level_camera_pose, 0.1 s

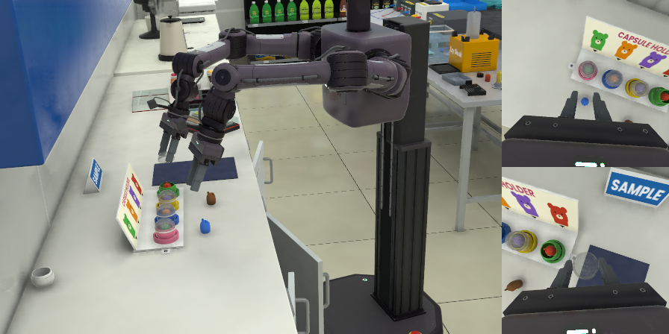R -301 706 1811, -35 92 -19, -49 0 87, 49. L -184 656 1473, -38 91 -14, -35 0 94, 29. Base. Camera 1664, -2 39 92, 100 6 0
R425676703465592481451500587049 L454664618462591486465500594029 B500500500

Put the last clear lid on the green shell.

R426678690467592478444500583045
